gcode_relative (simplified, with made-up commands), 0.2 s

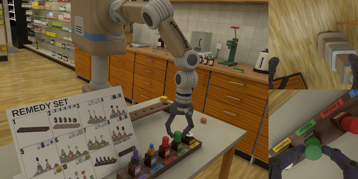R 99 -674 92, 0 0 -100, -92 39 0, 28, tips 0 -23 146, 0 22 147. L 344 322 418, 0 0 -100, 0 -100 0, 126, tips 0 75 146, 0 -74 147. Base. Camera -454 -1267 547, 46 82 -33, 88 -47 6

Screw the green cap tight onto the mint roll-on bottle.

T1 G91 G1 X0.5 Y-0.8 Z0.1 A-0.1 B-0.4 C-4.6 S11.0
T1 M100 (thumb) 0.0 10.2 -4.0
T1 M100 (index) 0.0 -14.3 -6.9
